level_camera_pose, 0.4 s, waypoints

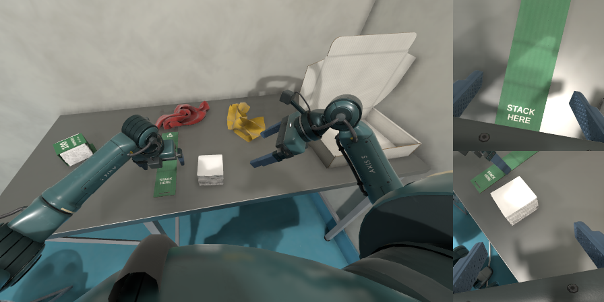R 95 360 359, -66 72 24, 34 0 94, 110. L -209 473 395, -5 95 32, 99 0 16, 110. Base. Camera 1315, 0 72 69, 100 0 0
R524590340434572524534500594110 L448618349495595532599500516110 B500500500

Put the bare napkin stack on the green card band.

R514595334436575514521499598110 L443608338505591541600496496110
